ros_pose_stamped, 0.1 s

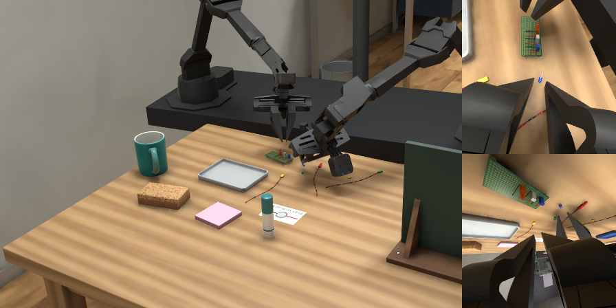R 419 6 73, 65 35 -68, -54 84 -9, 10. L 434 73 23, -33 -50 -80, -83 56 -1, 16. Camera 1861 679 791, -78 -45 -43, -47 88 -7
right_pose: {position: {x: 0.4193, y: 0.0063, z: 0.0725}, orientation: {x: -0.273, y: 0.874, z: 0.074, w: 0.395}}
right_gripper: {position: 0.0096}
left_pose: {position: {x: 0.4344, y: 0.0730, z: 0.0235}, orientation: {x: 0.445, y: -0.838, z: 0.153, w: 0.276}}
left_gripper: {position: 0.0160}

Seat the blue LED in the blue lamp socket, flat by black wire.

right_pose: {position: {x: 0.4193, y: 0.0062, z: 0.0725}, orientation: {x: -0.273, y: 0.874, z: 0.074, w: 0.395}}
left_pose: {position: {x: 0.4294, y: 0.0672, z: 0.0159}, orientation: {x: 0.444, y: -0.839, z: 0.152, w: 0.277}}
